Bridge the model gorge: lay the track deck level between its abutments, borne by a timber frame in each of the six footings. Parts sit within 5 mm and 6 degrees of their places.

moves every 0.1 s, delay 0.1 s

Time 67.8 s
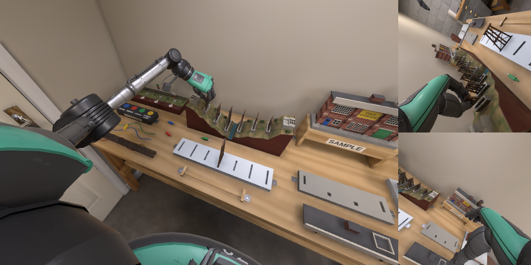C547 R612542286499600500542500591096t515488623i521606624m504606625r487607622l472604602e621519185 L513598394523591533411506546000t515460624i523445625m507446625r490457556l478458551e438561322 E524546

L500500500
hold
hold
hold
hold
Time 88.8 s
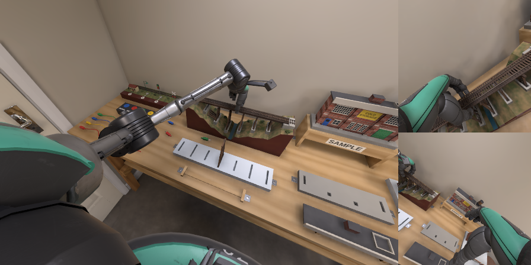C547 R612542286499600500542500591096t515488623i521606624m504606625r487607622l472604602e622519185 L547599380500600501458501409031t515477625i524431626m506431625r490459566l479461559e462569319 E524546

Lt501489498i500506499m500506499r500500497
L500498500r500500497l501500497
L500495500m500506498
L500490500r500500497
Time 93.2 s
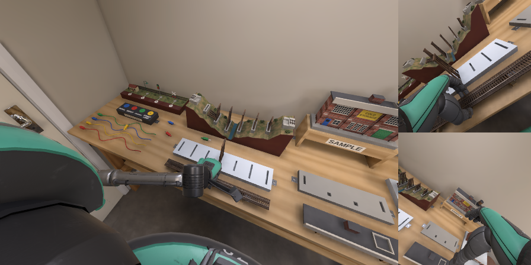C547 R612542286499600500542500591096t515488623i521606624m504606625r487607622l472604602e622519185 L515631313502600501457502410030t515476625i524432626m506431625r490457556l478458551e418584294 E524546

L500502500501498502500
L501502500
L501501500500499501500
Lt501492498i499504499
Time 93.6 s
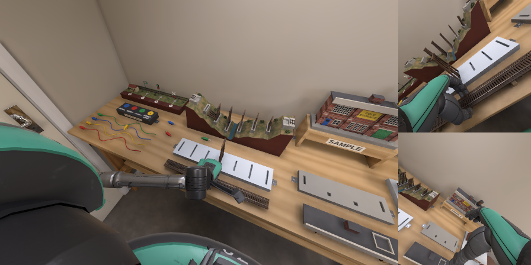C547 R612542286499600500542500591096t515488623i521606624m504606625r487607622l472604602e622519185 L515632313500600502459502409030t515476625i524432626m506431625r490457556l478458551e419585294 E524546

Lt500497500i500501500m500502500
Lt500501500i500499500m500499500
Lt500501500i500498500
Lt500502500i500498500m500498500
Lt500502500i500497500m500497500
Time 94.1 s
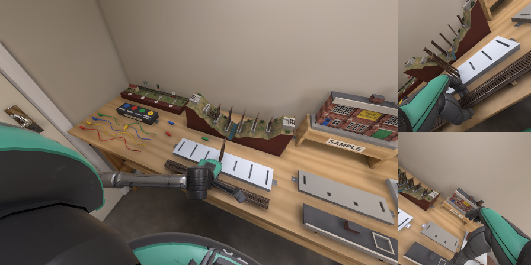C547 R612542286499600500542500591096t515488623i521606624m504606625r487607622l472604602e622519185 L515632313499600502460501409033t514478625i523430626m506430626r490457556l478458551e420586294 E524546

Lt500505500i500495500m500494500r500501501l500501501
Lt500506500i500493500m500493500r500500503l501503503
Lr500501505l500501504
Lr500503505l500501503
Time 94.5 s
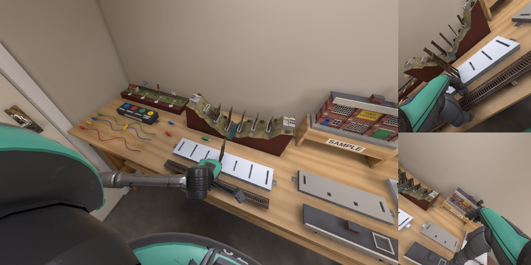C547 R612542286499600500542500591096t515488623i521606624m504606625r487607622l472604602e622519185 L515632313499600502460501409044t514483625i524424626m506423626r490457558l479460552e420586294 E524546

Lt501501500r500502505l500501505
Lr500501504l501501504
L499499500r500499503l501500504
L499493500r500500502
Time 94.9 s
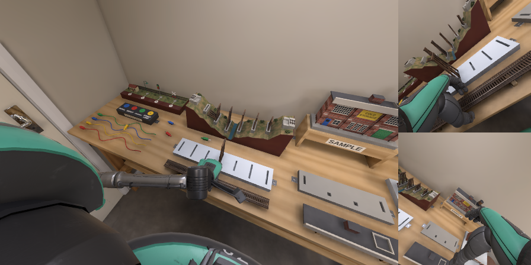C547 R612542286499600500542500591096t515488623i521606624m504606625r487607622l472604602e622519185 L515632313499600502460501409048t515485625i524422626m506422626r490460564l479461558e420586294 E524546

L500485500
L503471500r500501501
L507460500
L515455501
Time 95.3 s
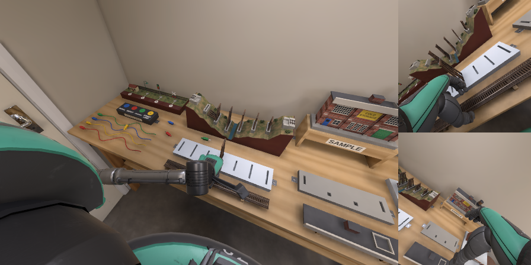C547 R612542286499600500542500591096t515488623i521606624m504606625r487607622l472604602e622519185 L516623313499600502460501409048t515485625i524422626m506422626r490460566l479461559e421585295 E524546

L524455501e538505518
L529455502
L530457505
L530463515
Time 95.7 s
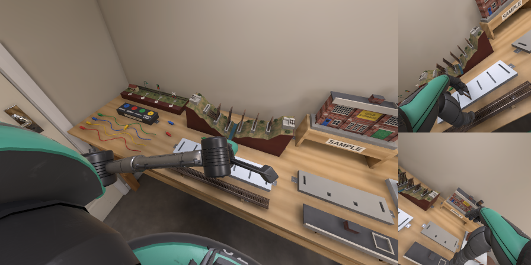C547 R612542286499600500542500591096t515488623i521606624m504606625r487607622l472604602e622519185 L526604313499600502460502408048t515485625i524422626m506422626r490460566l479461559e435587302 E524546

L529469526
L526478536500501499500
L524485543
L522489547e517485515
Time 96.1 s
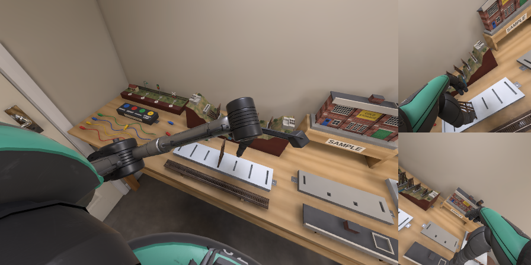C547 R612542286499600500542500591096t515488623i521606624m504606625r487607622l472604602e622519185 L538592326499600502459501409048t515485625i524422626m506422626r490460566l479461559e452584308 E524546

L521491548500500499500e516483514
L521492549
L521492549500500499500
L521493548
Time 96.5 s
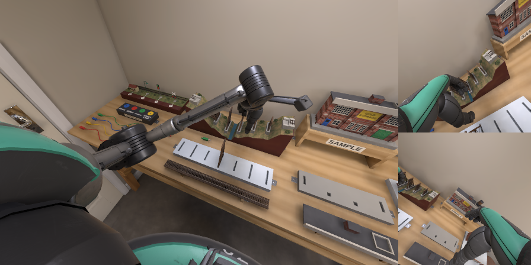C547 R612542286499600500542500591096t515488623i521606624m504606625r487607622l472604602e622519185 L548588346499600501459500409048t515485625i524422626m506422626r490460566l479461559e460577314 E524546

L521492548500501499500
L519492547
L517493542
L513495532
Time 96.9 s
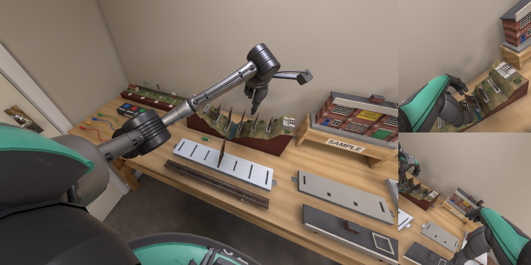C547 R612542286499600500542500591096t515488623i521606624m504606625r487607622l472604602e622519185 L557585365499600499458499409048t515485625i524422626m506422626r490460566l479461559e471569317 E524546

L508497520
L503499510501500499500
hold
L499501501
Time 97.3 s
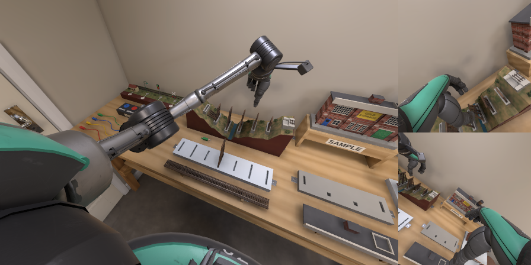C547 R612542286499600500542500591096t515488623i521606624m504606625r487607622l472604602e622519185 L561583373500600500458500409048t515485625i524422626m506422626r490460566l479461559e476564319 E524546

hold
hold
hold
B500503500
B499511500
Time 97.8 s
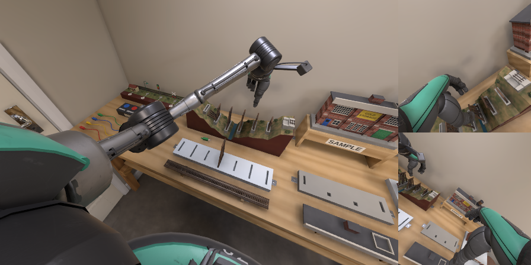C547 R612542286499600500542500591096t515488623i521606624m504606625r487607622l472604602e622519185 L560584373500600500458500409048t515485625i524422626m506422626r490460566l479461559e476564318 E524546

B499523500
B498534500
B497544500
B497550500
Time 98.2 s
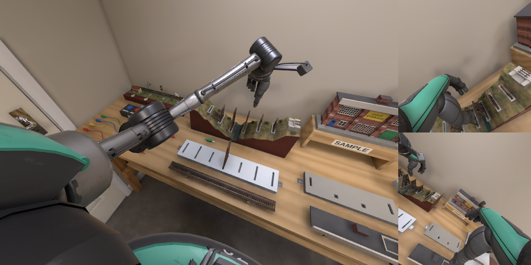C547 R612542286499600500542500591096t515488623i521606624m504606625r487607622l472604602e620519185 L560584373499600501458500409048t515485625i524422626m506422626r490460566l479461559e474564319 E524546

B497552499
B497551499
B497547500
B498541500
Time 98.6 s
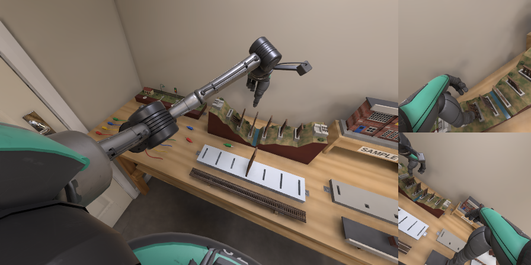C547 R612542286500600500542500591096t515488623i521606624m504606625r487607622l472604602e622519184 L561584373500600500458500409048t515485625i524422626m506422626r490460566l479461559e477564318 E524546

B498532500
B499520500
B500508500
hold
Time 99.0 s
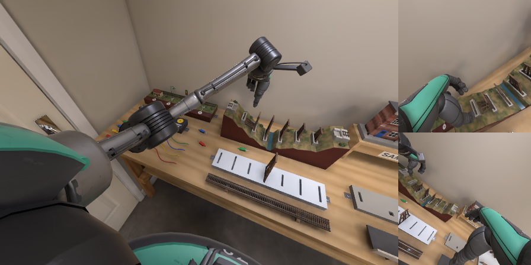C547 R612541286500600500542500591096t515488623i521606624m504606625r487607622l472604602e623519184 L561584373501600500458500409048t515485625i524422626m506422626r490460566l479461559e478564318 E524546

hold
hold
hold
hold
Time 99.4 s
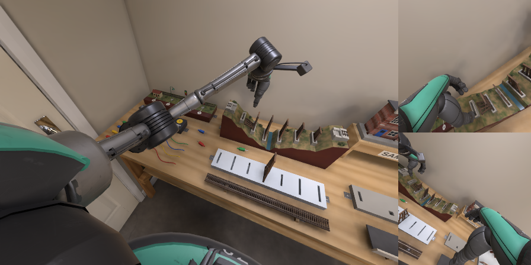C547 R612542286499600500542500591096t515488623i521606624m504606625r487607622l472604602e620519185 L560584373500600500458500409048t515485625i524422626m506422626r490460566l479461559e475564319 E524546

hold
hold
hold
E498500
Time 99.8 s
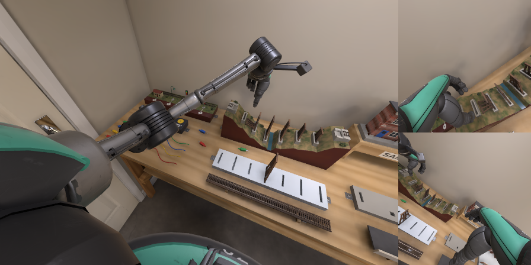C547 R612542286500600500542500591096t515488623i521606624m504606625r487607622l472604602e622519184 L561584373500600500458500409048t515485625i524422626m506422626r490460566l479461559e476564318 E524546

E481500
E452500
E421500
E402500
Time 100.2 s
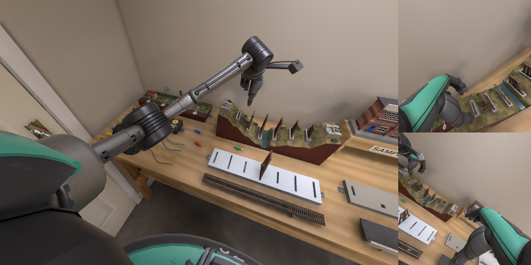C547 R605542298499600500532500595096t515488623i521606624m504606625r487607622l472604602e626519198 L545584378500600500468500405048t515485625i524422626m506422626r490460566l479461559e467564315 E518546

E403500
E427500
hold
hold
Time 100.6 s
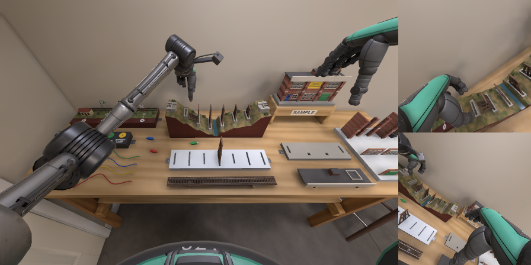C547 R576542329499600500497500600096t515488623i521606624m504606625r487607622l472604602e630519242 L492584384500600500502500400048t515485625i524422626m506422626r490460566l479461559e440564297 E498546

hold
hold
hold
hold
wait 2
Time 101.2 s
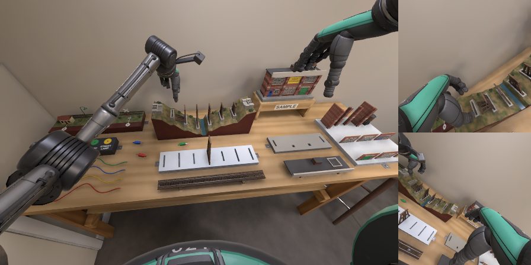C547 R570542333499600500491500600096t515488623i521606624m504606625r487607622l472604602e629519250 L482584382500600500509500400048t515485625i524422626m506422626r490460566l479461559e436564293 E494546

Ri501500500r500492501l500499501
Ri502500500m501500500r500462496l502480507
Rm502500500r502437471l505448498
Ri502500500m502500500r502446450l507437471
Rr502473451l505458452
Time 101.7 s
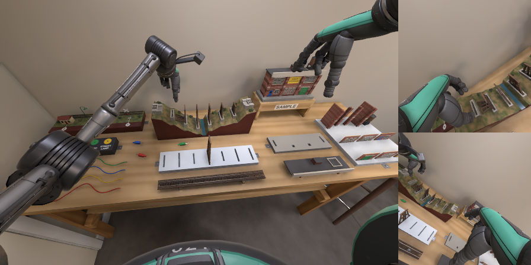C547 R570542333500600500491500600096t515488623i523605624m505606625r488553607l475566607e629519250 L482584382500600500509500400048t515485625i524422626m506422626r490460566l479461559e436564293 E494546

Rr501495472
Rl500500482
hold
Rr500500499l501500498
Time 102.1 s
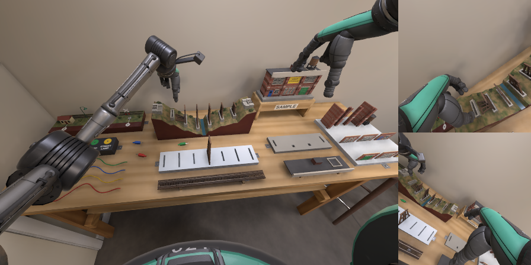C547 R570542333500600500491500600096t515488623i524605624m506606625r490540567l478538561e629519250 L482584382500600500509500400048t515485625i524422626m506422626r490460566l479461559e436564293 E494546

R498501499499500501500
R495502498498500504500
R491504496497500506500
R487505495495499509500
R484506493493499512500
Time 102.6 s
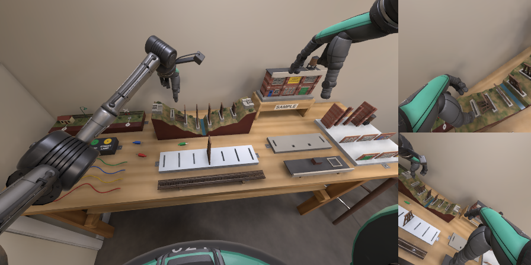C547 R568543332495600497491502600096t515488623i524605624m506606625r490540567l479539560e629520250 L482584383500600500509500400048t515485625i524422626m506422626r490460566l479461559e436564293 E494546

R481506491492500514500
R477506490490501517500e501502499
R474504488488501520500e500500499
R472501487487501522500e501504499
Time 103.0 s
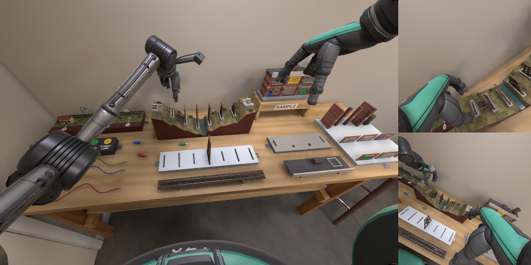C547 R559545328474596485489512599096t515488623i524605624m506606625r490540567l479539560e629521250 L482584382500600500509500400048t515485625i524422626m506422626r490460566l479461559e436564293 E494546

R470498486485502524500e501507501
R469494486483504526500e501508501
R470489487480506529500e501508500
R471484489478507530500
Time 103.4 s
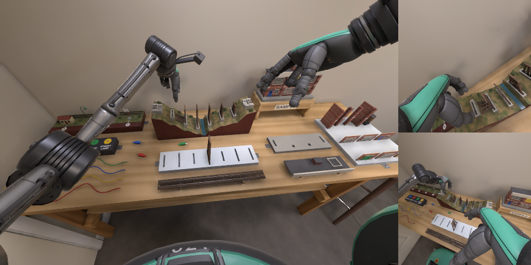C547 R545544322443576468485529595096t515488623i524605624m506606625r490540567l479539560e629522250 L482584382500600500509500400048t515485625i524422626m506422626r490460566l479461559e436564293 E494546

R473478493476508532500
R476474497473509533500e501508501
R482470502470510534500e500506501
R488467509468511534500e500508502
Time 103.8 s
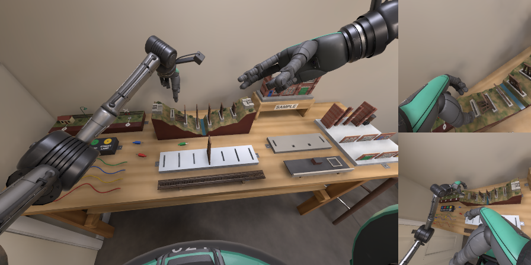C547 R532533318414528458477552582096t515488623i524605624m506606625r490540567l479539560e630526251 L482584383500600500509500400048t515485625i524422626m506422626r490460566l479461559e436564293 E494546

R494468516466512534500e500510501 Le499500500
R501469524464513534500e500509501
R509470531463514534500e500510501 Le500498500
R517472538462515535500e500510501 Le500498501
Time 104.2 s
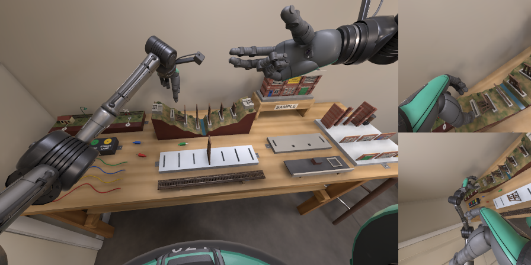C547 R529517325409464477458570557096t515488623i524605624m506606625r490540567l479539560e630529251 L482584383500600500509500400048t515485625i524422626m506422626r490460566l479461559e436564293 E494546

R525478544462515535500e501511502
R531484548462515534500e500511502 Le500502501
R535492549462514533500e500511502
R536502548461513533500e499509504
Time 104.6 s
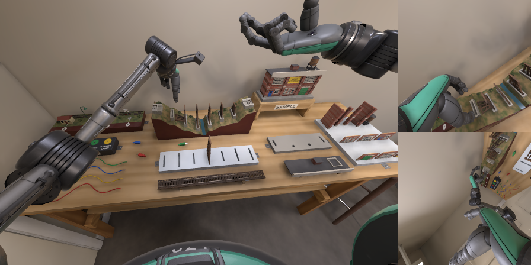C547 R541506345440425527431566530096t515488623i524605624m506606625r490540567l479539560e630533252 L482584382500600500509500400048t515485625i524422626m506422626r490460566l479461559e436564293 E494546

R535515544460511532500e499509503
R532527540459510531500e499511503
R527536535458508531500e498510505
R519543528458505530500
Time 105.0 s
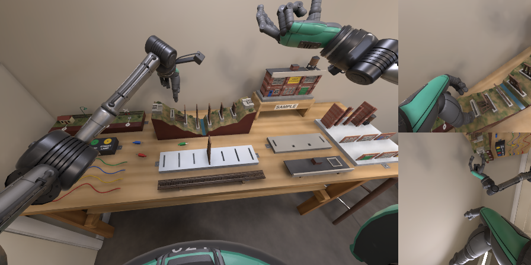C547 R557512366483437576409539512096t515488623i524605624m506606625r490540567l479539560e630537253 L482584383500600500509500400048t515485625i524422626m506422626r490460566l479461559e436564293 E494546

R512548520458503528500
R507551513458502527500
R502551507458501524500e497509507
R497548501458499521500e496511509
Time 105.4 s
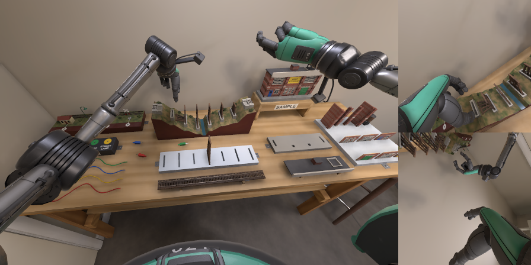C547 R564535376504492600400501504096t515488623i524605624m506606625r490540567l479539560e629540255 L482584382500600500509500400048t515485625i524422626m506422626r490460566l479461559e436564293 E494546

R492542496460497516500e496507511
R491532492464496511500e495503514
R489524488469494508500e495501514
R487517485472492507500e495502513
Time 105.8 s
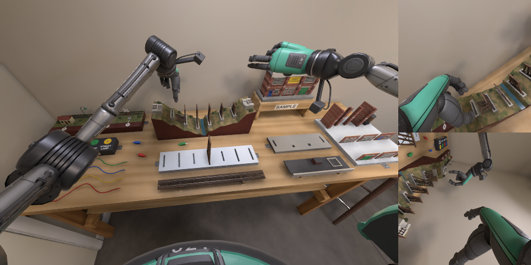C547 R561555375496548587402479507096t515488623i524605624m506606625r490540567l479539560e627543260 L482584382500600500509500400048t515485625i524422626m506422626r490460566l479461559e436564293 E494546

R486510482475491506500e495500513
R486506480477491505500e495498513
R487502479480490504500e496497511
R488499479482490503500e496496511
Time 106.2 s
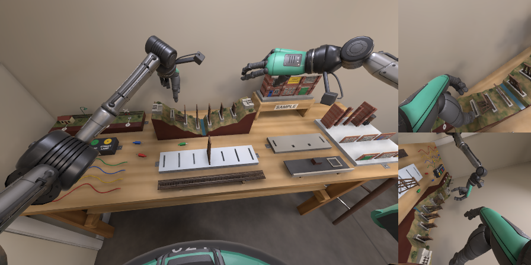C547 R555562367481576562404473504096t515488623i524605624m506606625r490540567l479539560e625543265 L482584383500600500509500400048t515485625i524422626m506422626r490460566l479461559e436564293 E494546

R489496480484491503500e496496510
R492495482486491502500e496496509
R493494484488492502500e496496509
R495494486490493502500e497496507
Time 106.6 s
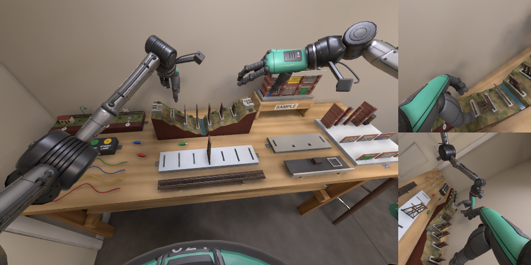C547 R550561357470587539405469497096t515488623i524605624m506606625r490540567l479539560e624541269 L482584383500600500509500400048t515485625i524422626m506422626r490460566l479461559e436563293 E494546

R496495488492494501500e498497505
R497495491495496501500
R498496494496497501500
R499497496
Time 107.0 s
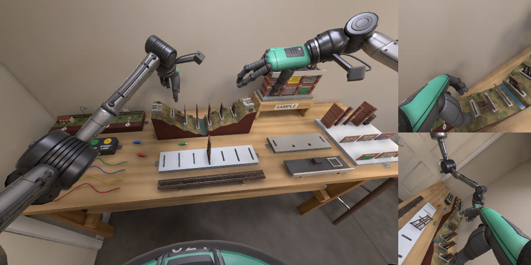C547 R548559351465590526406466493096t515488623i524605624m506606625r490540567l479539560e623540271 L482584382500600500509500400048t515485625i524422626m506422626r490460566l479461559e436564293 E494546

hold
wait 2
Lt500501500i500498500m500501499
Lt500507501i498491501m499513493
Lt500517501i495481501m498527478
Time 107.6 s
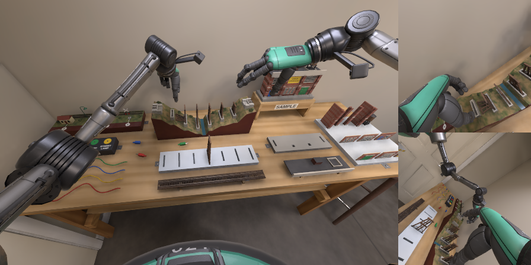C547 R547558350465591523406466492096t515488623i524605624m506606625r490540567l479539560e623540271 L482583382500600500509500400048t515485625i524422626m506422626r490460566l479461559e436563293 E494546

Lt500523499i494480500m499531460
Lt500520497i494482497m501521459
Li496491497m501508475
Lm501501489
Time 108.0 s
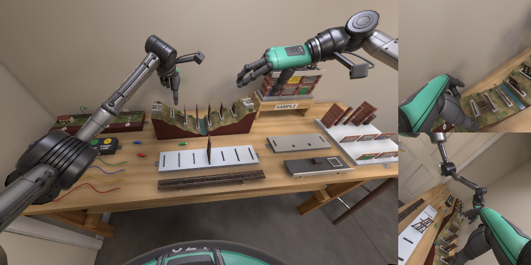C547 R547558350465591523406466492096t515488623i524605624m506606625r490540567l479539560e623540271 L482583382500600500509500400064t515507625i518399626m505455587r490460566l479461559e436563293 E494546

Lm501500495
Ri500498501 Lt500498501
Rt500506501i500491501m500494500 L500502500t500489502i500506502m500500498
R500499500t500511501i500486501m500488500 L500507501500500501500t500484501i500511501
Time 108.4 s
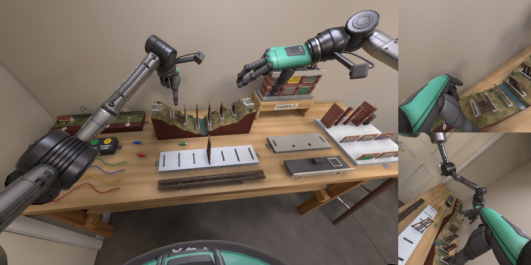C547 R547558350465591523406466492096t515488623i524605624m506606625r490540567l479539560e623540271 L482583382500600500509500400071t515512623i515394624m507457575r490460566l479461559e436563293 E494546

Rt500511501i500488500m500488500 L500511502500500503500i500512501
R500499500t500513500i500490499m500488500 L500512502500500503500t500491500i500511500
Rt500513500i500489500m500488500 L501513502500500503500t500490500i500511500
Rt500512500i500488500m500488500 L501514502499500503500t500492500i500512500
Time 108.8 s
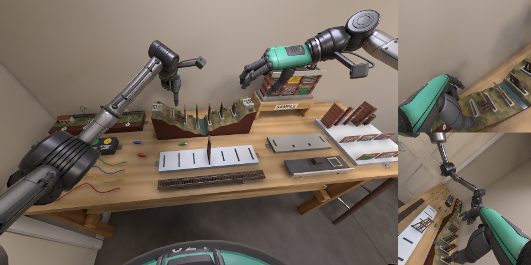C547 R547558351465591523406466492076t515501624i524590625m506593625r490540567l479539560e623540271 L482587383497600500509501400048t515496624i515408625m506457574r490460566l479461559e436564293 E494546

Rt500513500i500487500m500488500 L501513502i500505500
Rt500511500i500488500m500488500 L500512502500500502500t500497500i500504500
Rt500510500i500488500m500488500 L500513502500500503500t500497500i500503500
Rt500509500i500489500m500488500 L501513502500500503500t500499500i500502500
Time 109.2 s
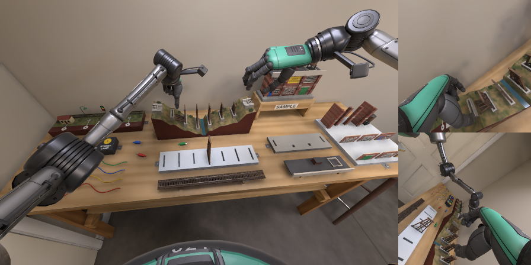C547 R547558351465591523406466492045t515516624i524574625m506578625r490540567l479539560e623540271 L482593384493600499509500400036t515488624i515418625m506457574r490460566l479461559e438565293 E494546

Rt500509500i500495500m500489500 L501513502500500503500t500498500i500503500
Rt500509500i500496500m500495500 L500513502500500503500t500501500i499500500
Rt500504500m500497500 L500512502500500502500
Rt500504500 L501509501500500502500t500501500i500499500
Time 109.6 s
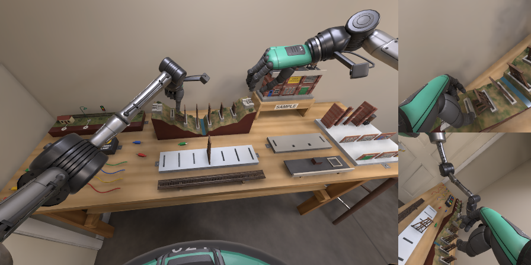C547 R547558351465591523406466492023t515527624i524565625m506564626r490540567l479539560e623540272 L482599385489599499508500400032t515486624i515421626m506457574r490460566l479461559e440566293 E494546

Rt500505499i499497499m500496499r500500499l500501499 L500505501
Rt500502500i499500500m500499500
Ri500501500
hold
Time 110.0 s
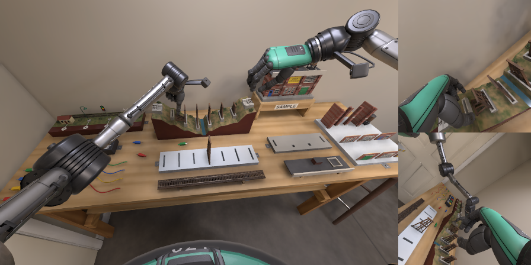C547 R547558351465591523406466492017t515531624i523563625m506563625r490540566l479539559e623540272 L482602386487599499508500400034t515487624i515420626m506457574r490460566l479461559e441566293 E494546

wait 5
L500505500
L500511500
L501516499
L500518500
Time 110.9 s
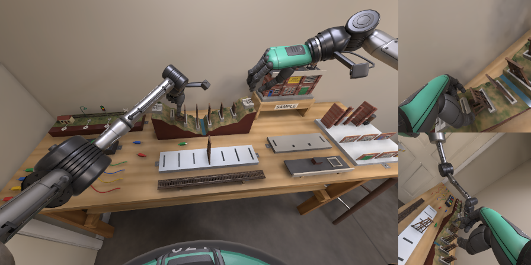C547 R547558351465591523406466492018t515531624i524564625m506563625r490540566l479539559e623540272 L482605386487599499508500400034t515487624i515420626m506457574r490460566l479461559e441567292 E494546

L500517500
L500516500
L500514500
L500511500
